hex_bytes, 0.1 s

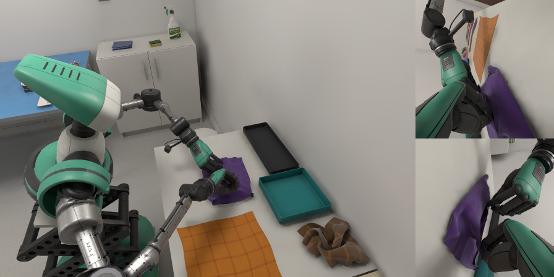R 47 758 638, 74 67 8, -6 -5 100, 0, tips 13 48 121, 19 56 126, 3 53 124, -12 49 122, -28 50 109. L -10 755 742, 64 77 6, -18 7 98, 0, tips 14 -41 124, 21 -51 125, 4 -50 125, -12 -51 122, -27 -53 109. Base. Camera 802, -3 63 78, 100 5 0

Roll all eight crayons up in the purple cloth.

8087F581B800800800FFF8008008008008008008008008008008008008008008007E57FE835800800800FFF8007C27F37EF8517E47FC82D7FE8008348007FF834800800800800
